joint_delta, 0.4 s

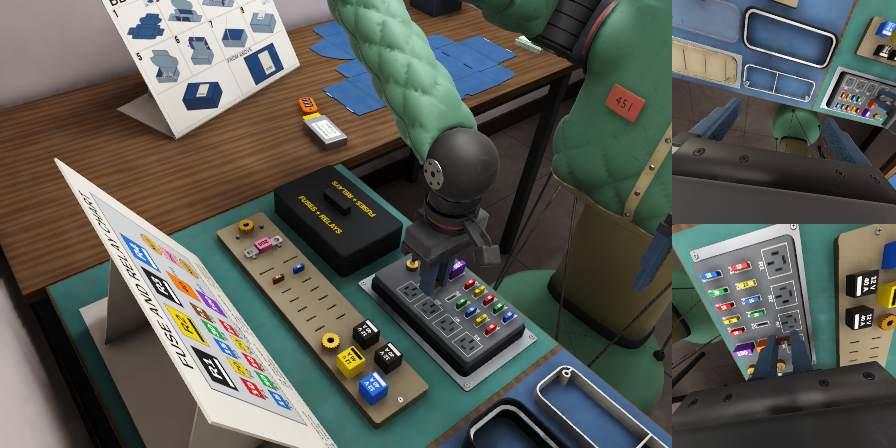R joints 119 27 -119 118 -73 67 -8, 635 -8 77, 0 -1 -100, 100 -2 0, 18. L joints 116 60 -92 120 -69 101 -118, 615 283 279, 0 0 -100, 0 -100 0, 110. Torso joints 466. Camera 1098 324 686, -47 -57 -68, -79 61 3

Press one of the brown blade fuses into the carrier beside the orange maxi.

R499481494527489477541492 L500499500500500500500500
